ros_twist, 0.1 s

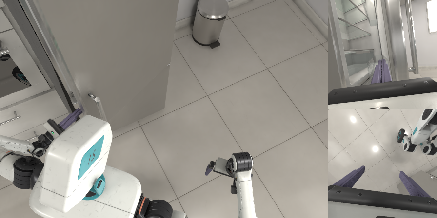R 295 -450 930, 0 0 -100, 0 100 0, 128. L 410 268 828, 87 -46 18, -46 -89 0, 1. Camera -39 -234 2162, 41 8 -91, 31 -95 5

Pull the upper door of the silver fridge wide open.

right_twist: {linear: {x: 0.000, y: 0.000, z: 0.000}, angular: {x: 0.00, y: 0.00, z: 0.00}}
right_gripper: {position: 0.128}
left_twist: {linear: {x: 0.055, y: -0.051, z: 0.003}, angular: {x: 0.00, y: 0.00, z: 0.00}}
left_gripper: {position: 0.000}
